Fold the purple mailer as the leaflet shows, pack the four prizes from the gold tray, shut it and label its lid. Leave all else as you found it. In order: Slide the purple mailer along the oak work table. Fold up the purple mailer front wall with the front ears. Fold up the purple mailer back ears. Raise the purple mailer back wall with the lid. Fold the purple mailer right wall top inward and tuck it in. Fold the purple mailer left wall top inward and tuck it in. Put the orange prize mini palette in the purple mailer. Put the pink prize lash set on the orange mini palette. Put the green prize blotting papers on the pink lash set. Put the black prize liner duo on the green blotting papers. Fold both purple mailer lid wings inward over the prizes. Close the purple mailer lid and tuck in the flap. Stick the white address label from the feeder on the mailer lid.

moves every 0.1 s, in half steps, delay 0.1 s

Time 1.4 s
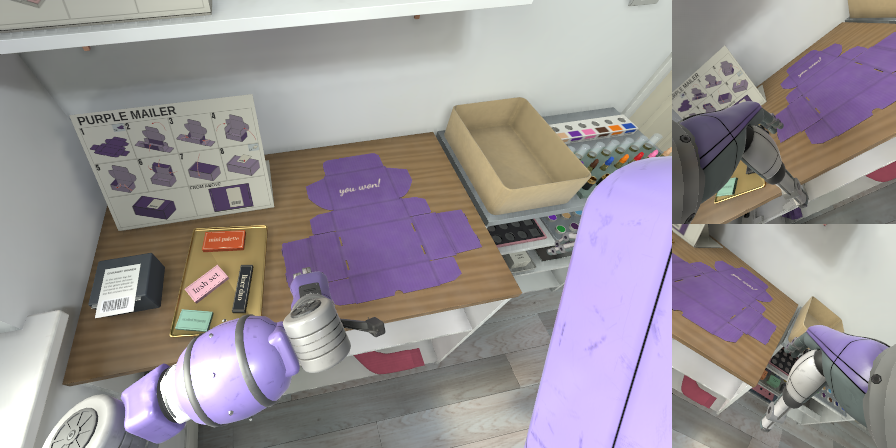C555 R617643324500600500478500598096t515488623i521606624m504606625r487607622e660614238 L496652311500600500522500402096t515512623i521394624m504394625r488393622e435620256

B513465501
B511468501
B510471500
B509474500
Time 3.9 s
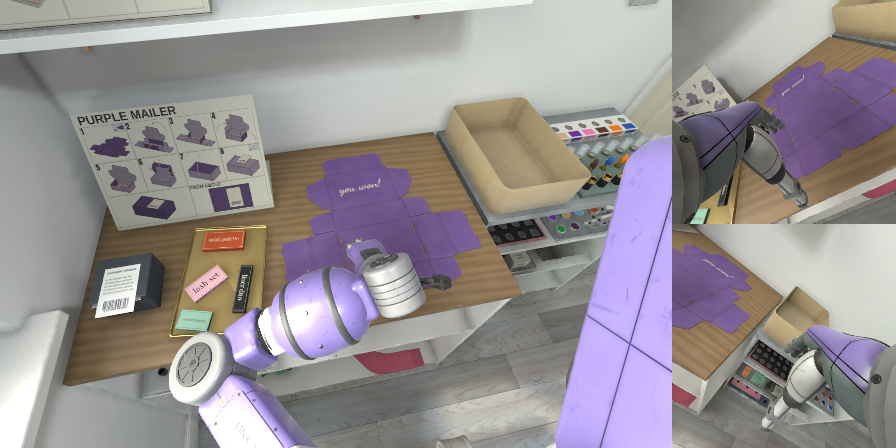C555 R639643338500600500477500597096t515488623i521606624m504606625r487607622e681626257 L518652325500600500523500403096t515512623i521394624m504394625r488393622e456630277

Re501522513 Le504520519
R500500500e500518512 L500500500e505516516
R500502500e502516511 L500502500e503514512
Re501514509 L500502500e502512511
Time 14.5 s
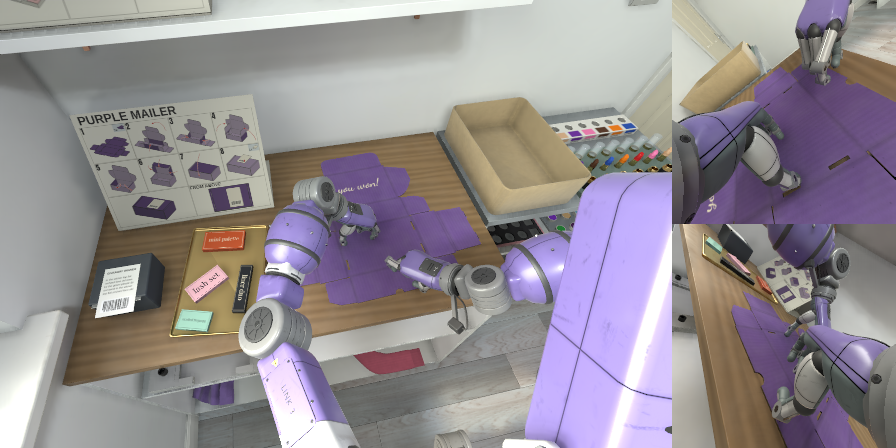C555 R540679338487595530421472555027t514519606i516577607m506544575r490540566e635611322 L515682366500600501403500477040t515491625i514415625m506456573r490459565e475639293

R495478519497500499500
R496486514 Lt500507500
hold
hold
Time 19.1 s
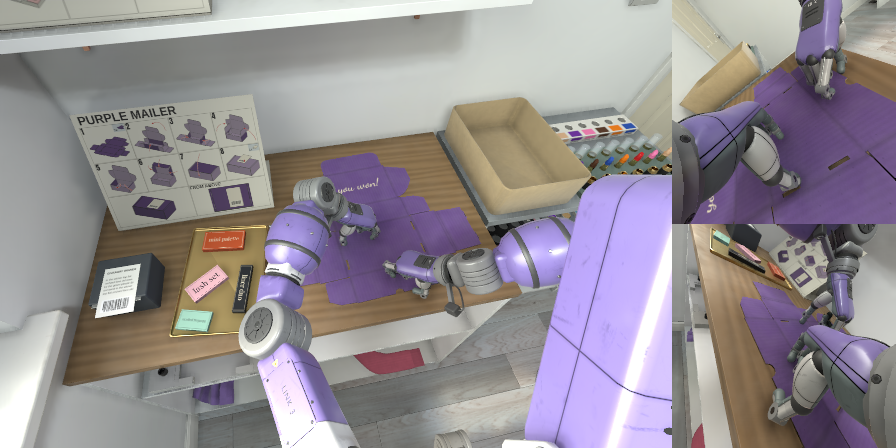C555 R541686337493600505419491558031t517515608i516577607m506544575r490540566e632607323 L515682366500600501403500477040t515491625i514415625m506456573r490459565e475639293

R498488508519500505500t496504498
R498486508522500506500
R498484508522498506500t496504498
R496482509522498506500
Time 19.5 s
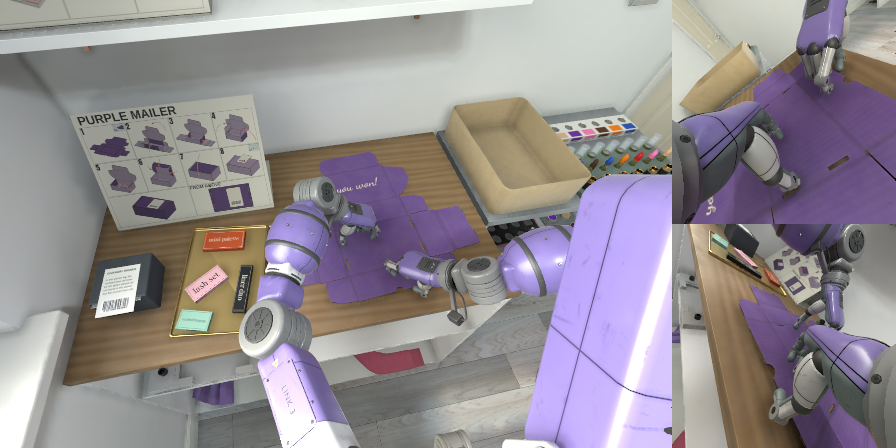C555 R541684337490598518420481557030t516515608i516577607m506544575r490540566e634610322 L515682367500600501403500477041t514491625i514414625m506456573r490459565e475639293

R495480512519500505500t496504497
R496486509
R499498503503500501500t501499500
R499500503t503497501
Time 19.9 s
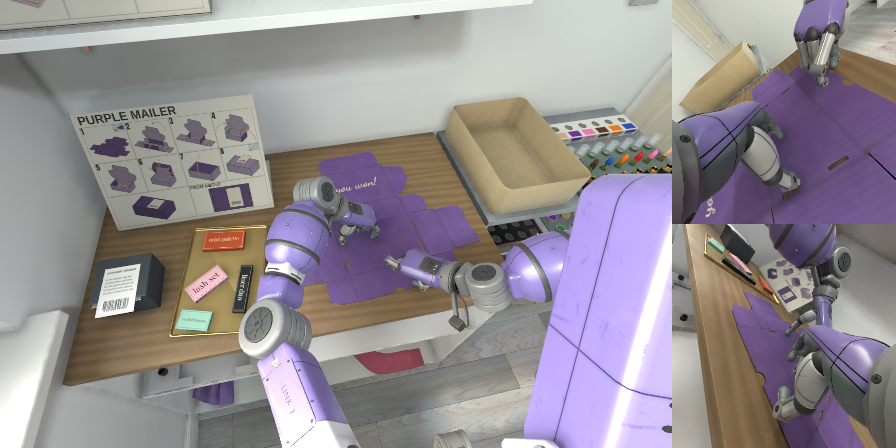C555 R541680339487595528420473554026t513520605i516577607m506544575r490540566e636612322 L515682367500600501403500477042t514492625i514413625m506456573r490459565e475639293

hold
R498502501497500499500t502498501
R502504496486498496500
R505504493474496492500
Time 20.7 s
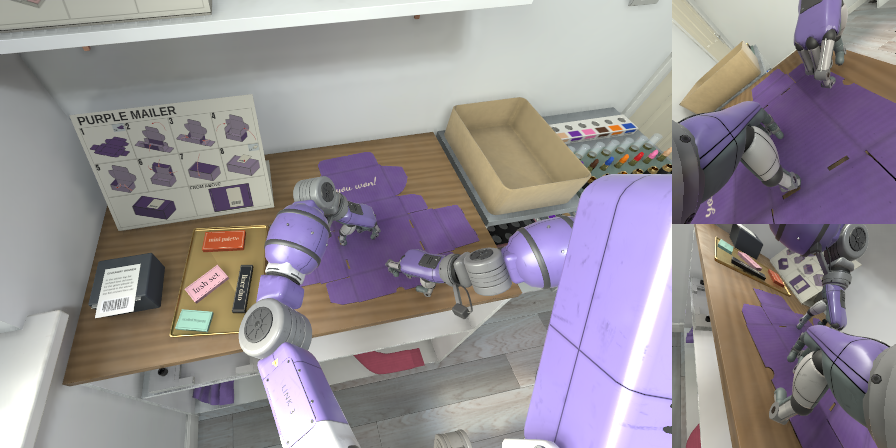C555 R542683336493600506418491556029t516516607i516577607m506544575r490540566e634605322 L515682367500600501403500477042t514492625i514413625m506456573r490459565e475639293

R499526505
R499516505
R498510504
R498506504
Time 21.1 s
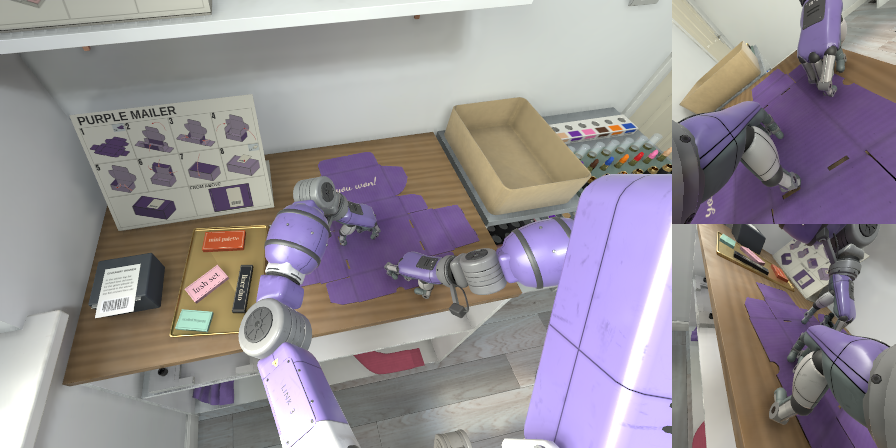C555 R542687336493600505417491556029t516516607i516577607m506544575r490540566e633607323 L515682367500600501403500477042t514492625i514413625m506456573r490459565e475639293

R497504506
R497504511
R496504514
R496504516
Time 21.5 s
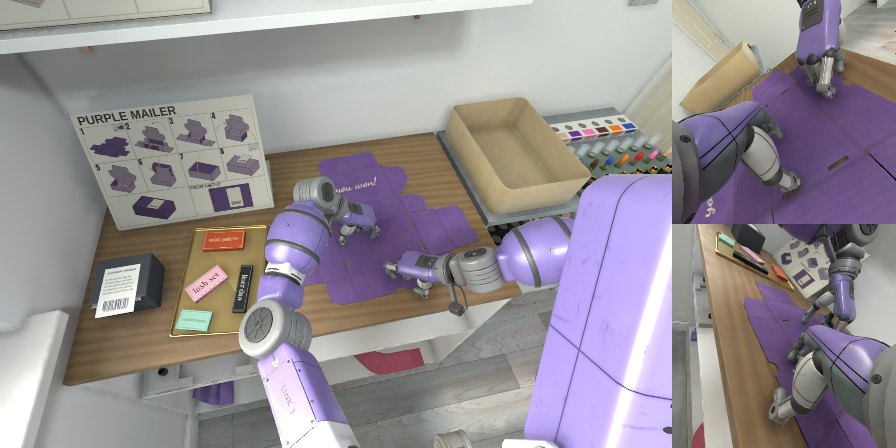C555 R541687337493600505417491556029t516516607i516577607m506544575r490540566e632607323 L515682367500600501403500477042t514492625i514413625m506456573r490459565e475639293

R496504514
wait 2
R500502507t497502499
hold
R499498505t496502499
R499496505503500501500
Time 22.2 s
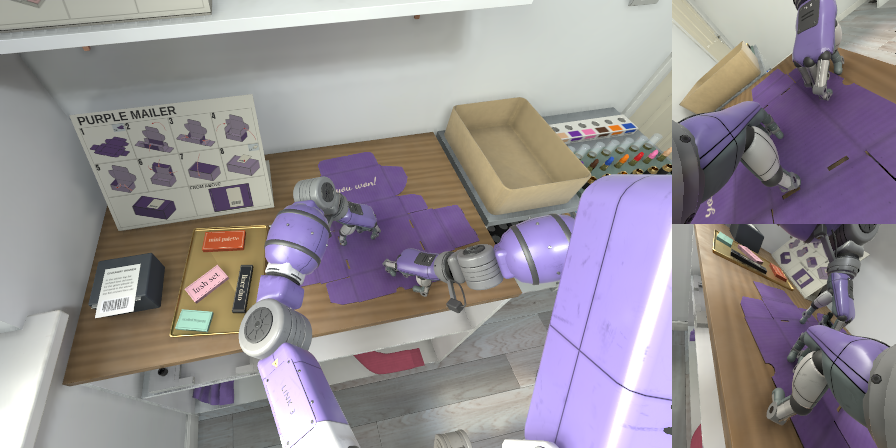C555 R541686338493600505417492556031t518515607i516577607m506544575r490540566e632606323 L515682366500600501403500477042t514492625i514413625m506456573r490459565e475639293

R497492506511500503500t496502499
R500490507516500504500t496503498
R500492507512500505500t496503498
R498496508505500501500t496503498
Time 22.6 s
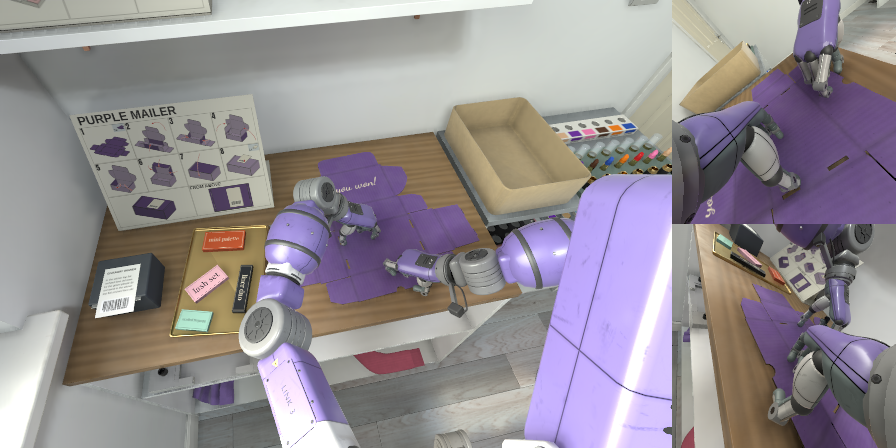C555 R541685338491599512418486555030t516515607i516577607m506544575r490540566e634609322 L515682367500600501403500477042t514492625i514413625m506456573r490459565e475639293

hold
hold
R498494508505498501500
R500490507508498502500t497503498
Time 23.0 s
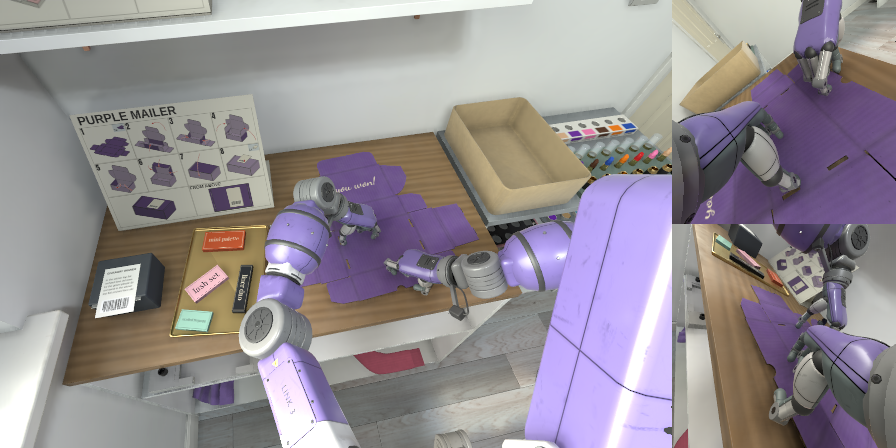C555 R541685338491599513418485555030t516515607i516577607m506544575r490540566e634609322 L515682367500600501403500477042t514492625i514413625m506456573r490459565e475639293

R500488507508498502500
R498488508508500502500
R498492508t497503498
R498496508503500501500
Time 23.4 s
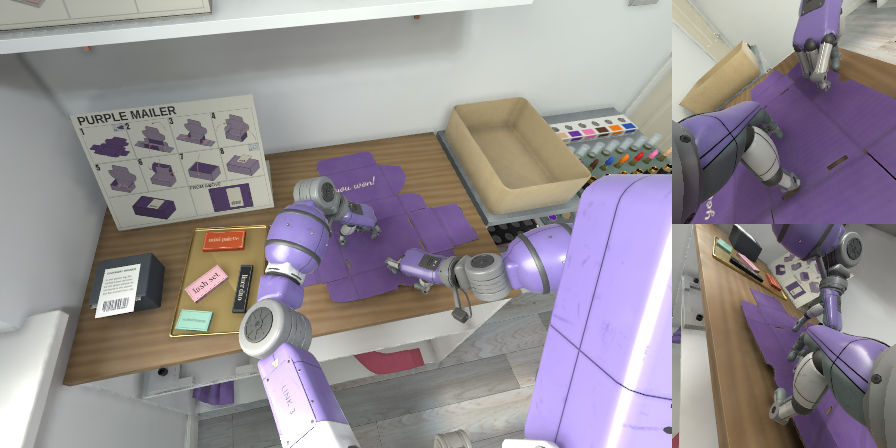C555 R541682339489598519418480553029t515517607i516577607m506544575r490540566e636609322 L515682367500600501403500477043t513492625i514412625m506456573r490459565e475639293

Rt501499500
Rt502497501
R500502500t503497501
R500502484503500501500 L495524496
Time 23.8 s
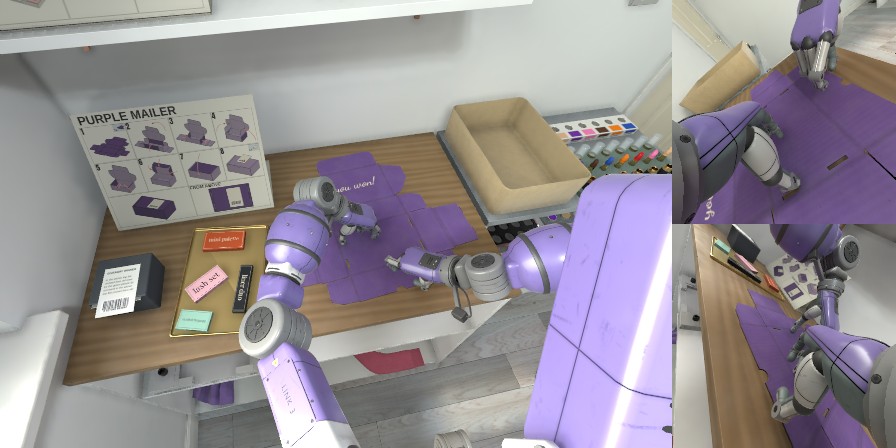C555 R541682339488597519418480553028t515517606i516577607m506544575r490540566e636609322 L515682367500600501403500477043t514492625i514412625m506456573r490459565e475639293

R500502465504498500500 L495520496
R500502456506498499500
R499502454506498499500
R502504455509498499500 L496520493
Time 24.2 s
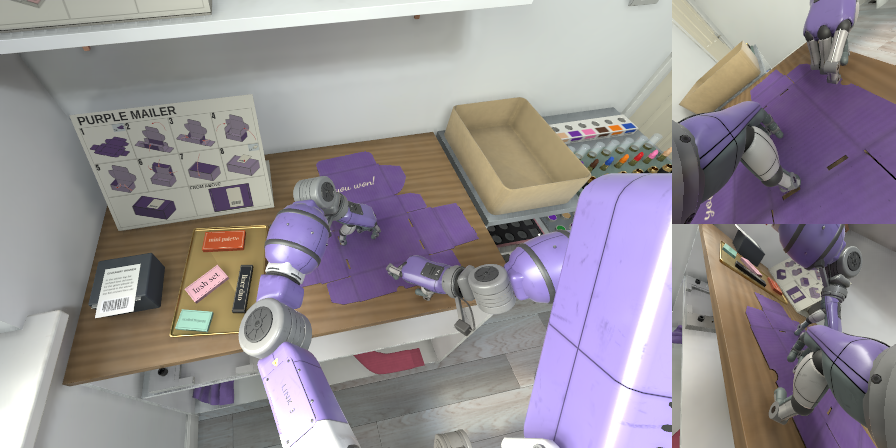C555 R542682332488597523417478551029t516516607i516577607m506544575r490540566e636612322 L515682367500600501403500477043t513492625i514412625m506456573r490459565e475639293

R504506456513498502500e502538499 L497520488
R506508455518498503500e499548498 L499520482499502498500
R507512457524500505500e491552501 L501520474497504499500
R504526472524500505500e487552501 L501520467497504499500
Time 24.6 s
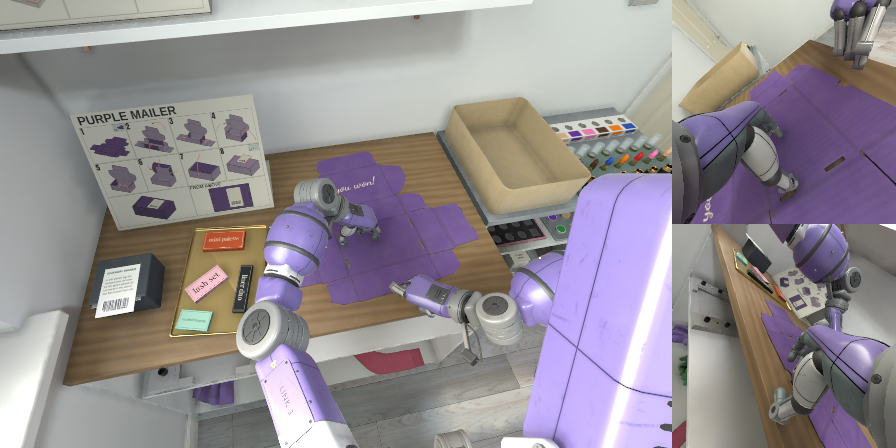C555 R543683322486593534417471547029t516516607i516577607m506544575r490540566e636621322 L515682365500600501402500478044t509493624i514411625m506456573r490459565e472641291

R502536487521500504500e482546501 L504520459t506504500
R500526496514500504500e488526503 L504520456497504499500
R499510498 L507520452
L509520451496504500500e472512472
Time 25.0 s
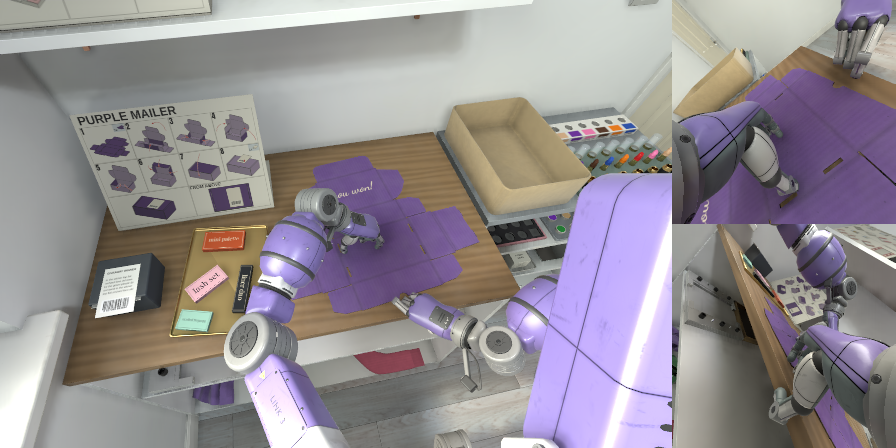C555 R543688319483587546418462543029t516516607i516577607m506544575r490540566e633628322 L517682357500600502402500481048t509496624i513410625m506456573r490459565e467644286

L507518452496504500500
L506518459496504500500
L504518467496504500500
L504518475
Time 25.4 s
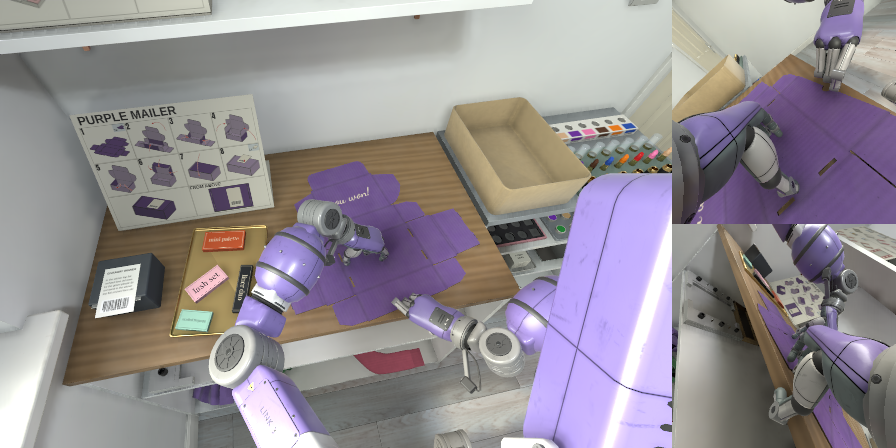C555 R543688319484588545418462543029t516516607i516577607m506544575r490540566e633628322 L519682349500600502401500484050t510497624i513409625m506456573r490459565e463644282

L502518483
hold
L498518492
hold
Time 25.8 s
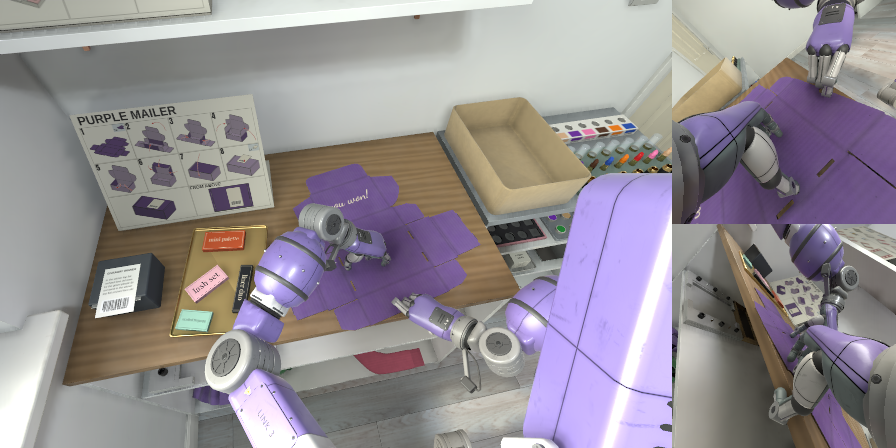C555 R543688319484588545418462543029t516516607i516577607m506544575r490540566e633628322 L519682347500600501401500484050t510498624i513409625m506456573r490459565e462645281

hold
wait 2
L498518497498500501500
R500500500
hold
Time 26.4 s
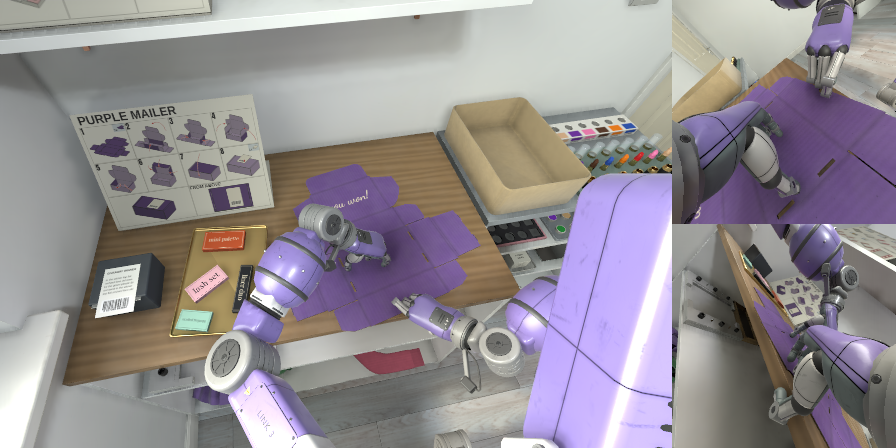C555 R543688319484588545418462543029t516516607i516577607m506544575r490540566e633628322 L519682347500600501401501484050t511498624i514409625m506456573r490459565e462645281

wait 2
L491500496498496501500
L480484498498492501500
L464478505500482500500
L450484510500474500500i500499500m500500502r500500501
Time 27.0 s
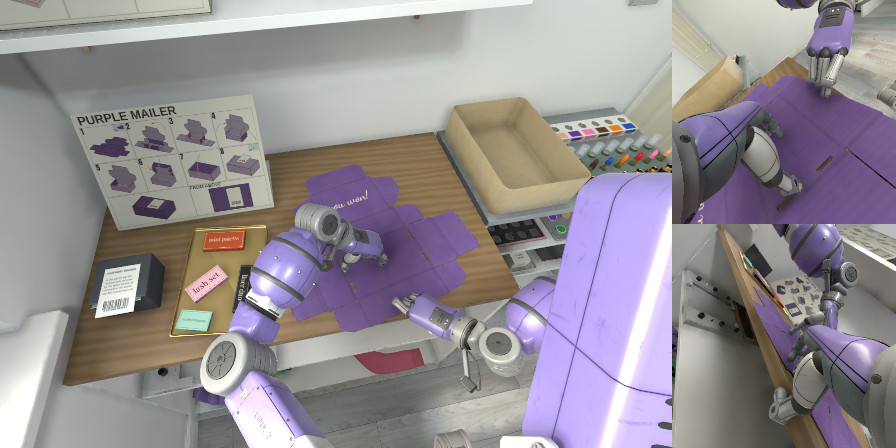C555 R543688320484588545418462543029t516516607i516577607m506544575r490540566e633627322 L515680347500600501403500478049t515497624i515410625m506456573r490459565e459644279

L446494511500470500500
L448496510500472500500r500500501
R500500500 L468498505500484500500
L489500502
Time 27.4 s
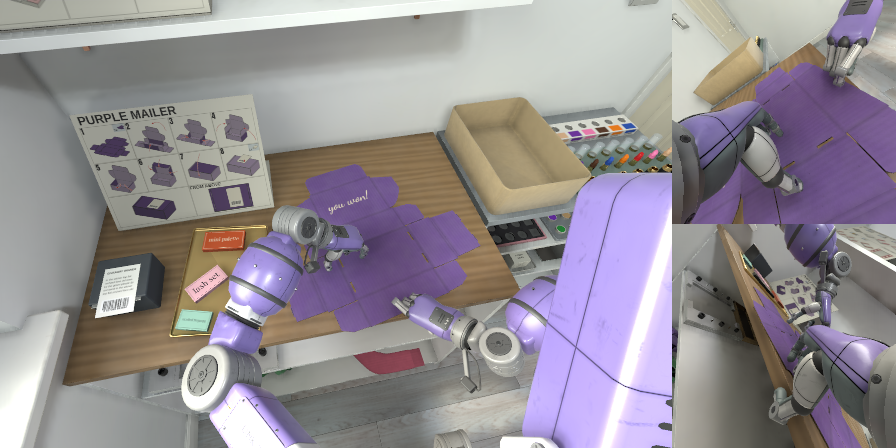C555 R543688319484588545418462543029t516516607i516577607m506544575r490540566e633627322 L505679349500600500408500460049t515497624i515409625m506456574r490460566e455643275

hold
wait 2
Lt500505500i501494498m500499504r500500501
Lt500518498i502480494m499490522r499499516
Lt500529491i504471489m497455540r497475542
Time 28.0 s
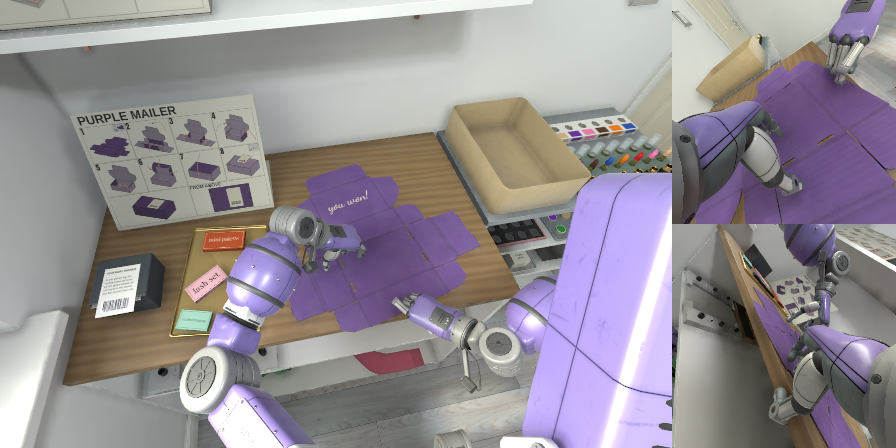C555 R543688319484588545418462543029t516516607i516577607m506544575r490540566e633627322 L505679349500600500408500460054t515500624i515406624m506456577r490460567e455643275

Lt499530485i505473487m498423530r497439546
Lt499522485i504480488m499424510r498413521
Li503488491m500453493
Lt501505494r501466489
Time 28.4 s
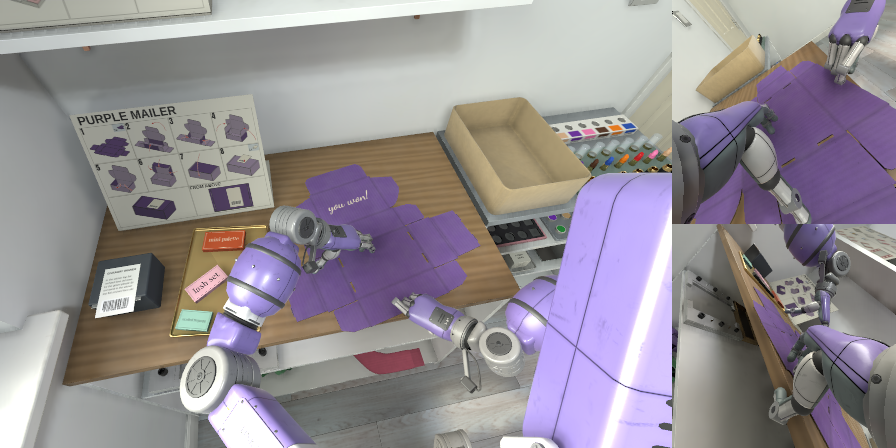C555 R543688319484588545418462543029t516516607i516577607m506544575r490540566e633627322 L505679349500600500408500461096t514534610i520374610m504378613r487389614e455643275

Lr501490494
L500502500
L500514500
L500526500
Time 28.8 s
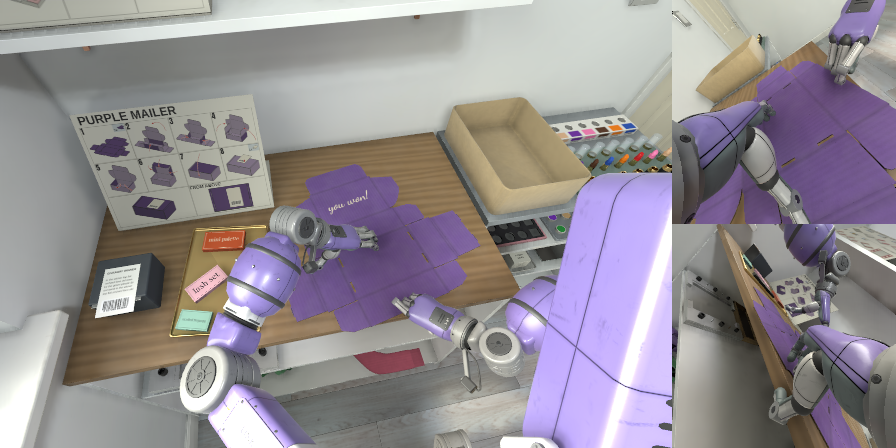C555 R543688319484588545418462543029t516516607i516577607m506544575r490540566e633627322 L505679349500600500408500460096t515537606i521370606m504370608r488370605e455643275

L500532500
L500532500
L500530500
L500526500
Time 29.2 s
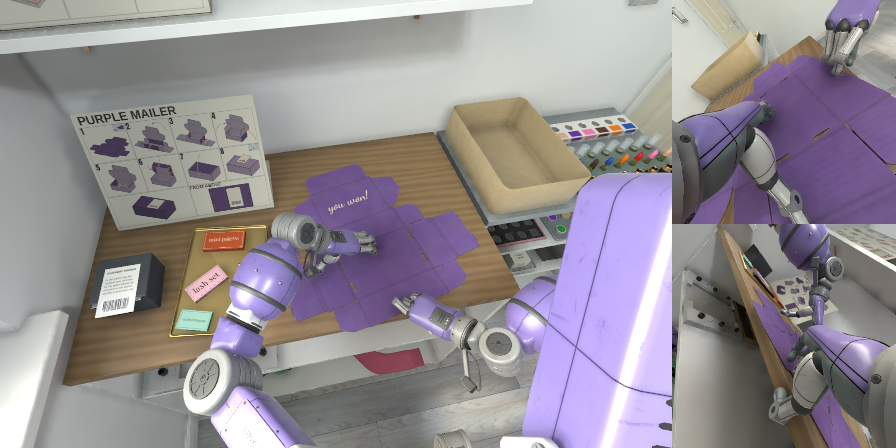C555 R543688319484588545418462543029t516516607i516577607m506544575r490540566e633627322 L505686349500600500408500461096t516537606i521370606m504370608r488370605e456646274

L502514499
L502510496498502501500
L504510495497508502500t500499501
L508510493497512502500
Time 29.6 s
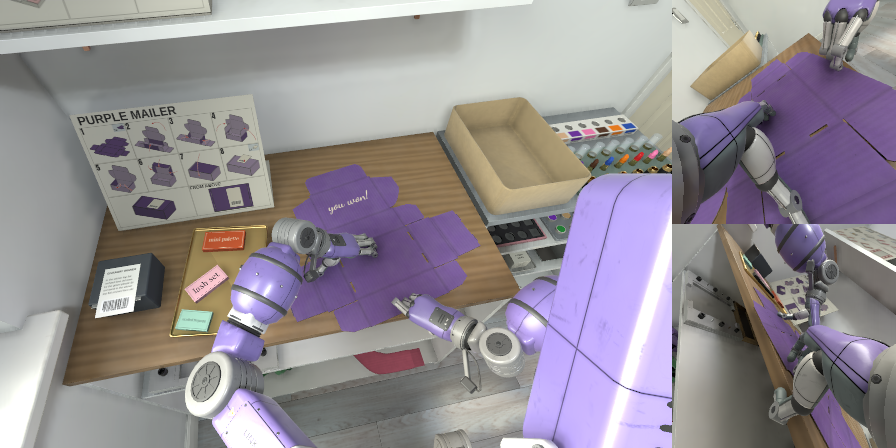C555 R543688319484588545418462543029t516516607i516577607m506544575r490540566e633627322 L505687349501600501408501461096t515537605i521370606m503369607r488370605e456647274

L508510491499512503500m501502502
L510508489499514503500m502503503
L511508491498516501500
L511508491497514502500t499499502e505496509
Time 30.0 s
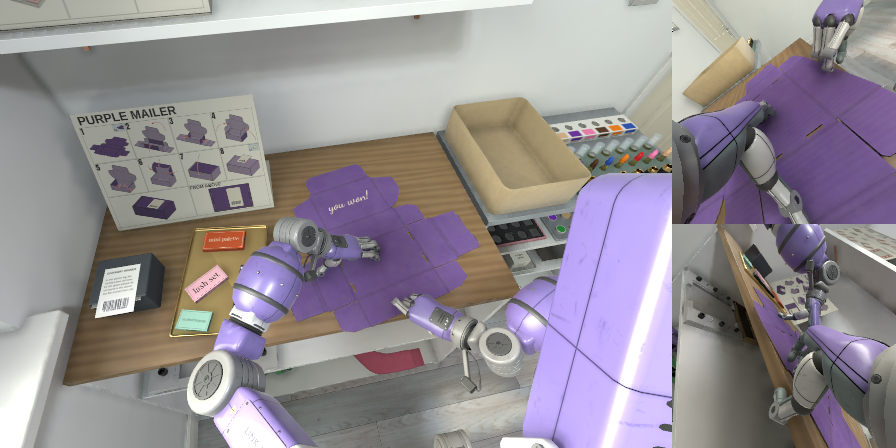C555 R543688319484588545418462543029t516516607i516577607m506544575r490540566e633627322 L506687347500600501405501468096t515537605i521370606m502367606r488370605e456647274

L509508492497512502500m503504504e502494508
L507510492498510501500m504505504
L506510494498508501500t499499501
L506510494497508502500m504506504
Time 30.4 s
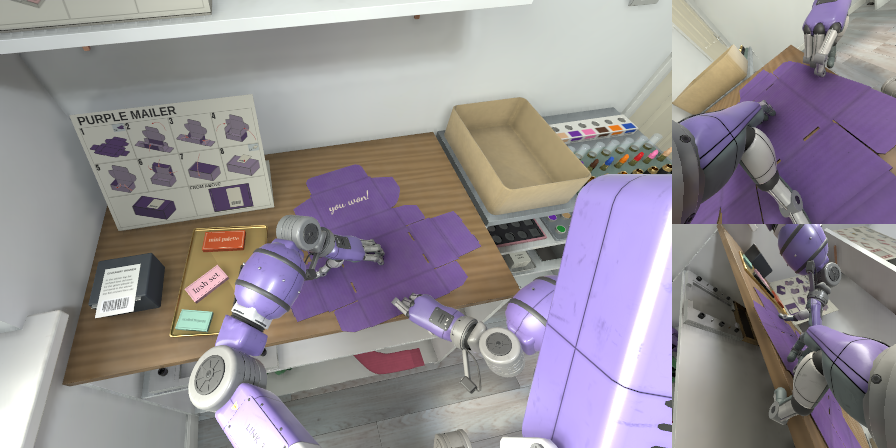C555 R543688319484588545418462543029t516516607i516577607m506544575r490540566e633628322 L508687346501600501403501476096t515537606i521370606m502367607r488370605e457646275

hold
Lm504506504
L501512497499502503500m504506503
hold
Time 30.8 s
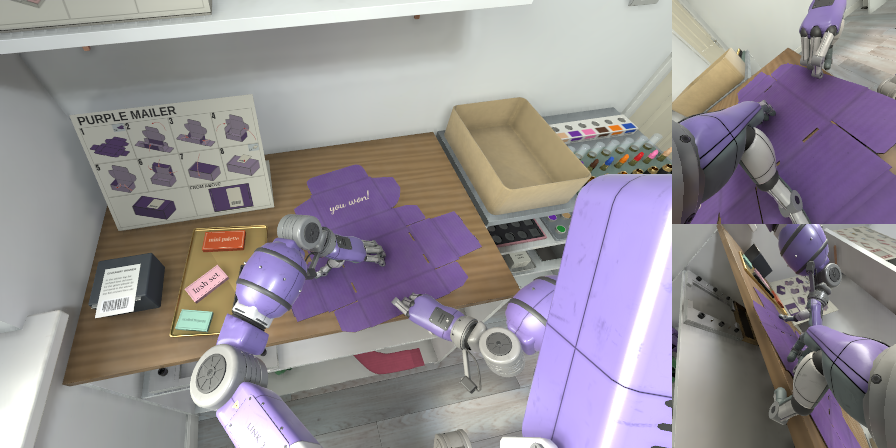C555 R543688319484588545418462543029t516516607i516577607m506544575r490540566e633628322 L508687346501600501402501478096t515537606i521370606m504368608r488370605e457646276

Lt499498501m503507503
R498498501497500499500 L500508496
R499480503492500498500 L500496496
R500464507485500497500 L500482496t499498501
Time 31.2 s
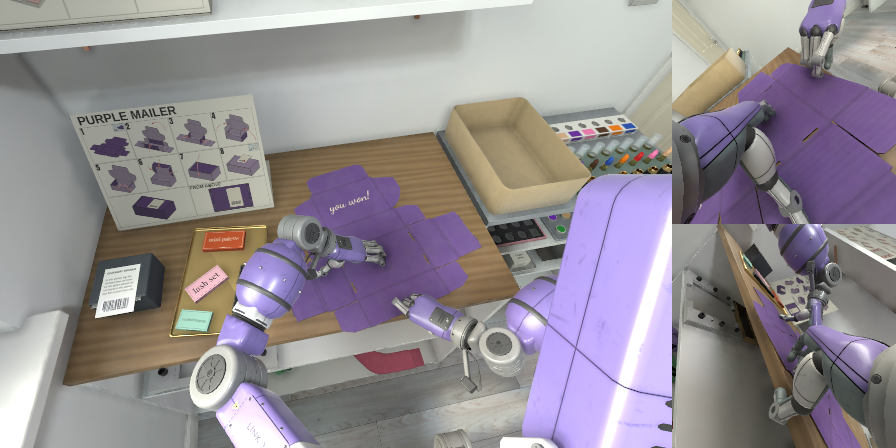C555 R543687319484588544418463544029t516516607i516577607m506544575r490540566e633625322 L509687346501600501402501478096t515536606i521370606m505370608r488370605e457646276

R496466521478500494500 L499470498t500499500
R492474535473500493500 L500462500t500501499m498498499
R491480544471500494500 L500462500m497495498
R490484543472500496500 L501468502t501501500
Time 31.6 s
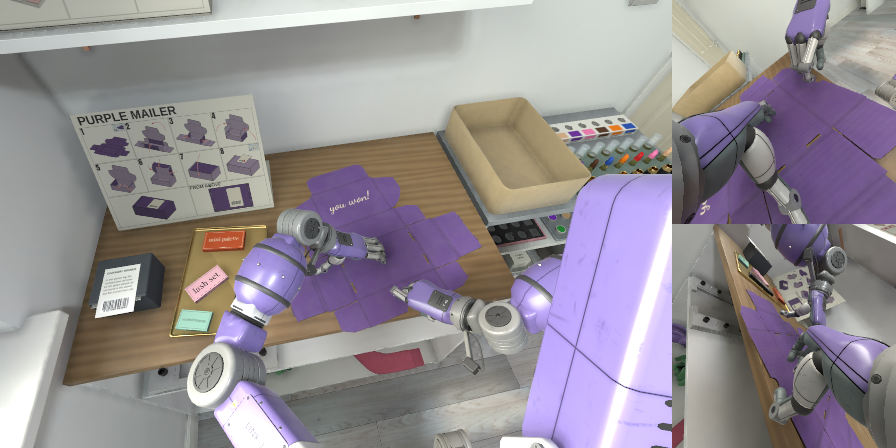C555 R542681324488595528417475549029t516516607i516577607m506544575r490540566e636612322 L508680345500600500402500479096t514535606i521370606m506374610r488370605e456643277

R493488527482500497500 L501478502
L500492500m500499499
hold
hold
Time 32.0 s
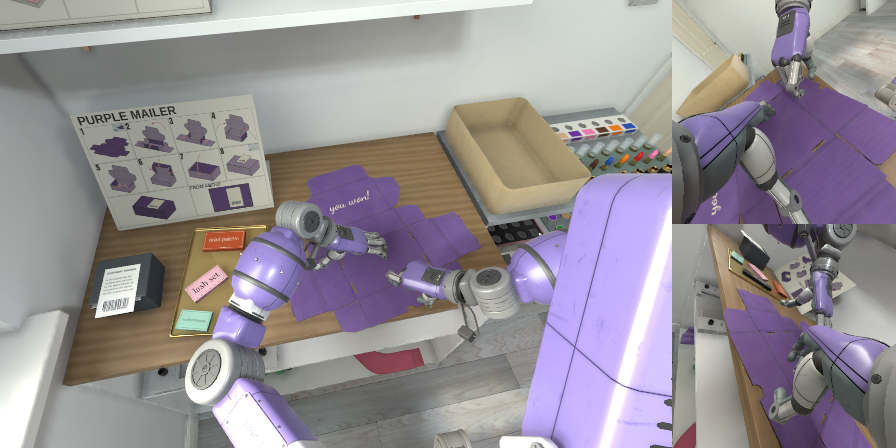C555 R541679329490598518416482551029t516516607i516577607m506544575r490540566e635607322 L508677346500600500402500479096t515536606i521370606m504370609r488370605e456642277

hold
Li500501501
Lt500498502i499504504m500507503r500501501
Lt503492508i497511510m499534507r499520508
Lt500485513i495517514m500571492r500567502
Lt499481513i495517512m502575467r501582477
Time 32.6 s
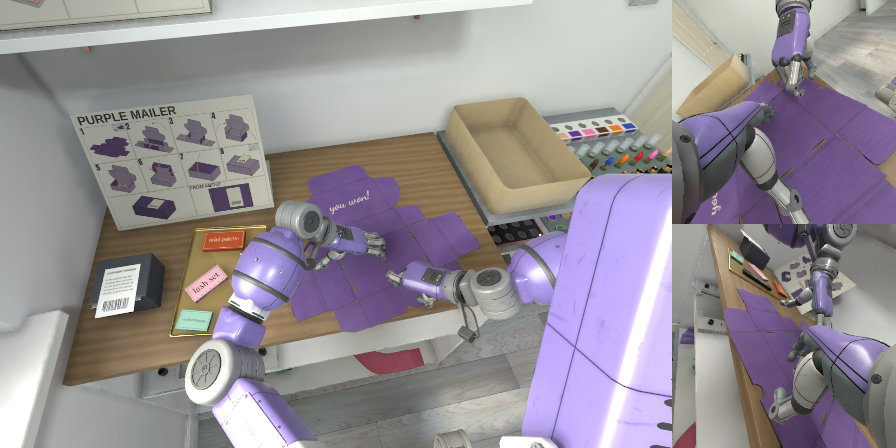C555 R541679328490598518416482551029t516516607i516577607m506544575r490540566e635608322 L508677346500600500402500479096t516534609i520374611m504381612r488374607e456642277

Lt502484509i497516508m503550460r502564453
Lt500490504r502527459
Lm501505491
Lm500501497
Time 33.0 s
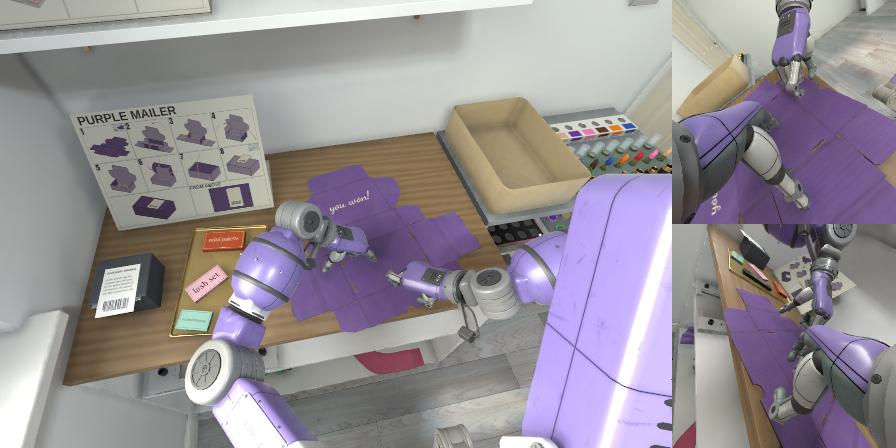C555 R541679328490598518416482551029t516516607i516577607m506544575r490540566e635608322 L508677346500600500402500479074t517514622i516393623m506456577r489459572e456642277

Lt499500500m500500499
hold
hold
B498497503
B496490510
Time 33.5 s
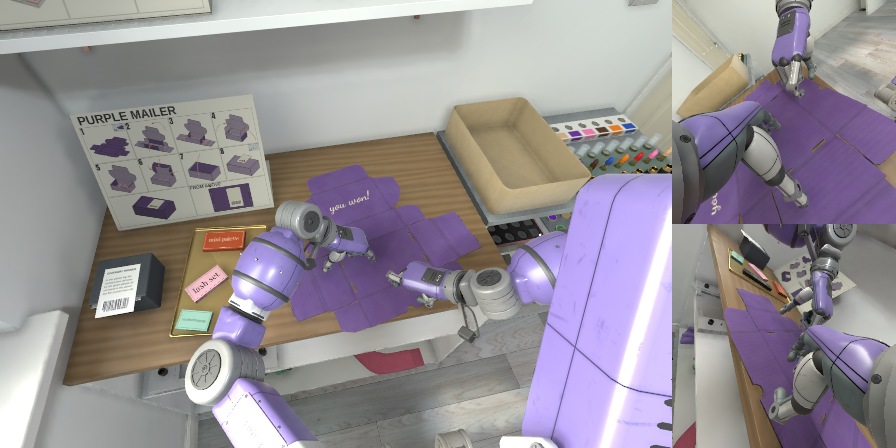C555 R541679328490598518416482551029t516516607i516577607m506544575r490540566e635608322 L508677345500600500402500478072t516513623i515394624m506457574r490460567e456642277

B492482519
B489475525
B488470530
B487468532
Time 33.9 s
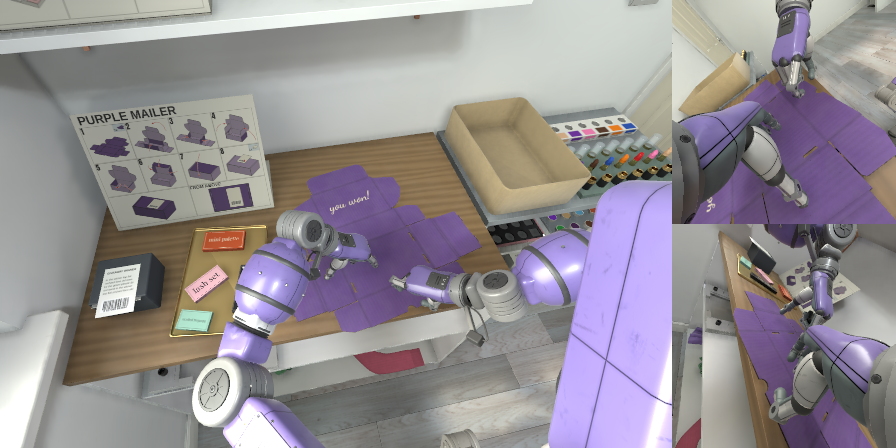C555 R544679325489598517413482545029t516516607i516577607m506544575r490540566e638608325 L510677339500600500404500472072t516513623i515394624m506457574r490460567e463642268

B487469532
B488472529
B490477524
B493483517
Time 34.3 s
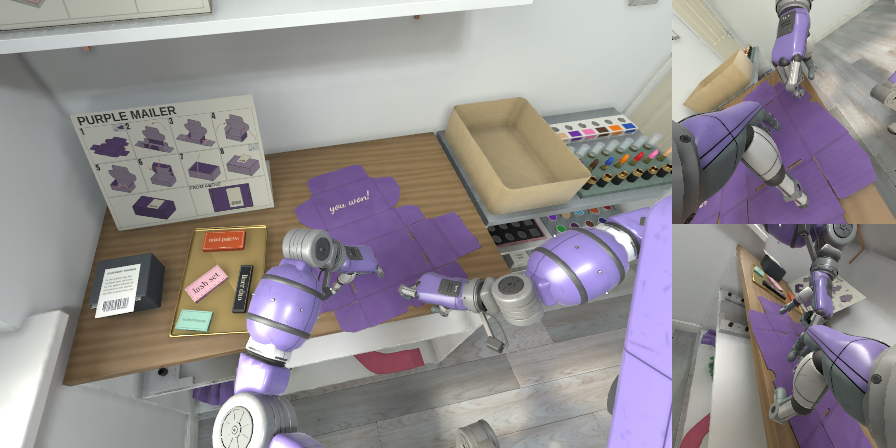C555 R548679321487598516409482537029t516516607i516577607m506544575r490540566e642608329 L513677332500600500407500463072t516513623i515394624m506457574r490460567e472642257

B497492508
hold
hold
hold
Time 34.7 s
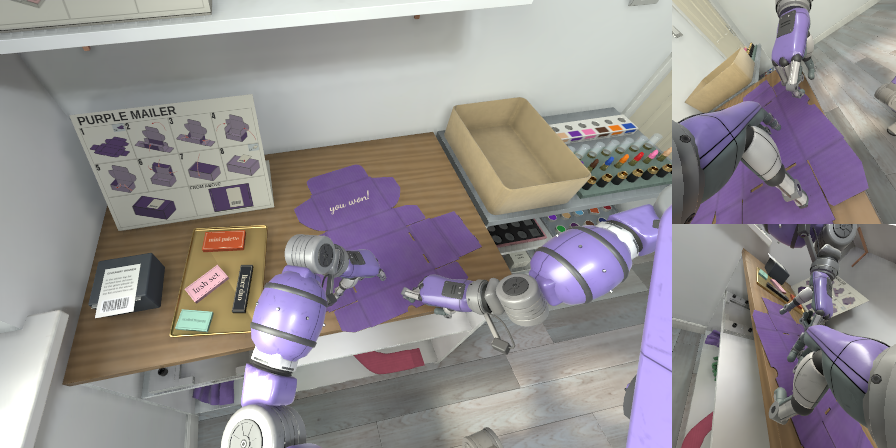C555 R549679320487598516408482536029t516516607i516577607m506544575r490540566e643608330 L513677331500600500408500462072t516513623i515394624m506457574r490460567e474642255

hold
hold
hold
hold
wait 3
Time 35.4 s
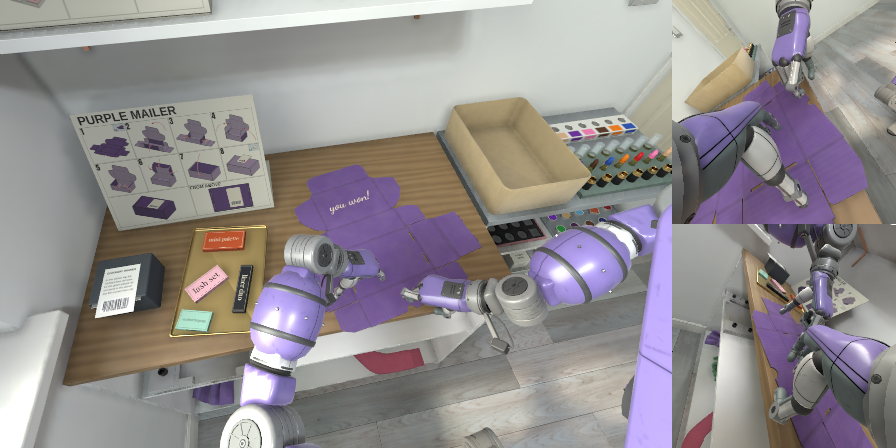C555 R549679320487598516409482536029t516516607i516577607m506544575r490540566e643608330 L514677331500600500407500462072t516513623i515394624m506457574r490460567e474642255

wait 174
R516486507t499496505i499504505 L505496493506486499500t499490502i499511502
R530472512499500498500t499491512i499510514 L509494483511474498500t499485502i499516501
R538466513498500497500t499489515i499509516 L510492478512470497500t500485499i500516496
R539468515498500497500t499492512 L511492480512468497500t500489495i500512490
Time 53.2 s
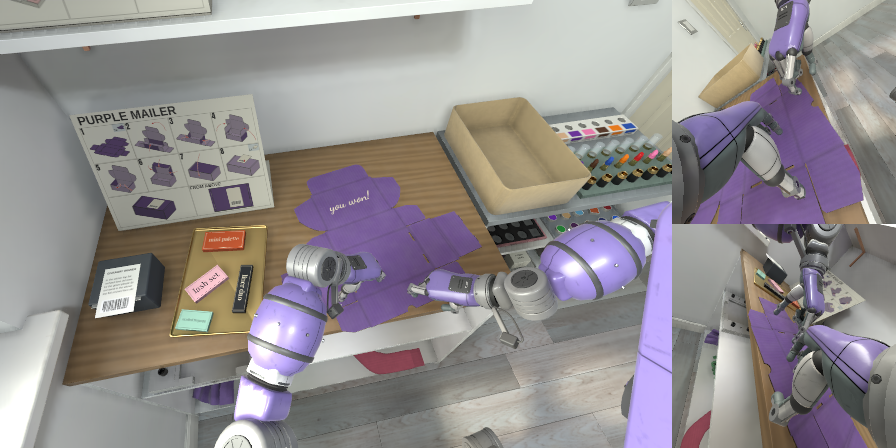C555 R554675322488598516408483536043t515508618i515587621m506544575r490540566e649603328 L515676329500600507414504448050t515499625i515410624m506457574r490460567e471643248

R538468517498500497500t501496506i500503505 L511492480514468496500t500491489i501512483
R537468516498500497500 L511494480514468496500t501489484i500504492
R539466515500500496500t502499501 L511498480513468495500t500494491i501503493
R539466515500500496500 L512502481511468496500t500495492i500501497
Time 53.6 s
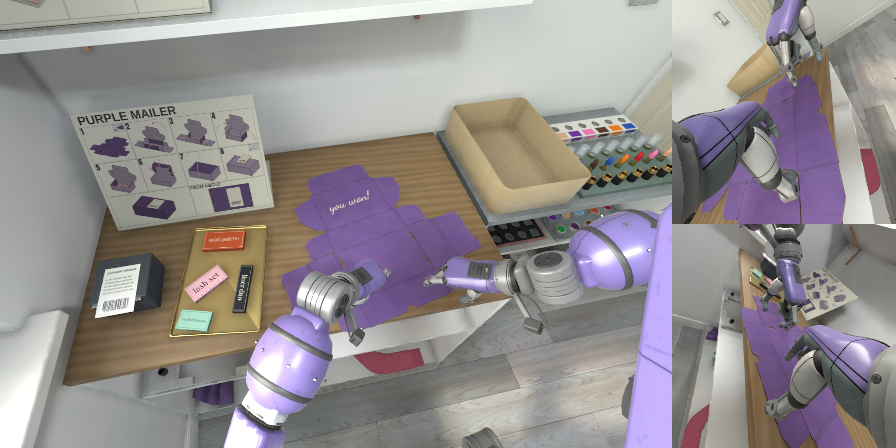C555 R562668326490598515408485536048t516504624i515590626m506544575r490540566e659596322 L518674325500599517430512430033t516486610i515420611m506457574r490460567e467645237

R537468516t498499500 L512506481512468497500t500496500i501505498m500500499r500500499
R537468516498500497500t498499500 L511506480512470497500t500499498i500501499m500499500
R537468516 L511506480512470497500t500496499i500504499m500500499
R535466517498500497500 L512508481512468497500t500500498i500499499m500500501
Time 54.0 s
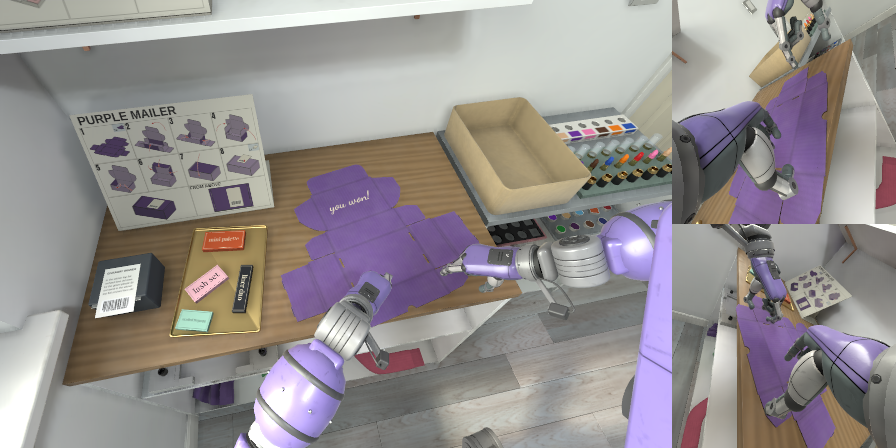C555 R571660329492599514408487536049t515503625i515590626m506544575r490540566e668591315 L520675321497597526448520417028t516483608i516424608m506456574r490460566e466648229

R534468515e536494470 L514508480514468496500
R533470513498500497500e535502473 L512508481514468496500
R529476511e530502476 L512508481512470497500t500501500
R522482510 L512508484512472497500
